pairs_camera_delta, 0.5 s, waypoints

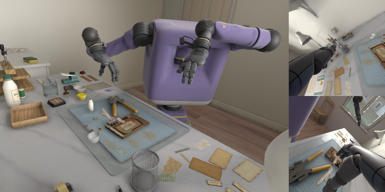R -176 -95 832, -7 92 40, 79 30 -54, 83, tips 17 -11 104, 26 92 107, 7 92 107. L 167 -62 648, -7 92 39, 34 -35 87, 26, tips 51 -88 63, 26 -130 85, 7 -130 85. Camera 433, 7 -92 -39

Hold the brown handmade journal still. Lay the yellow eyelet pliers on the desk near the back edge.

R: position x=+20 y=+34 z=+41 rotation rx=+2.7 ry=-30.7 rz=-13.4 | L: position x=-75 y=+71 z=+64 rotation rx=-1.5 ry=+20.5 rz=+8.9 grip=+1 thumb thumb_x=+0 thumb_y=+0 thumb_z=+0 index index_x=+0 index_y=+1 index_z=+0 middle middle_x=+0 middle_y=+1 middle_z=+0
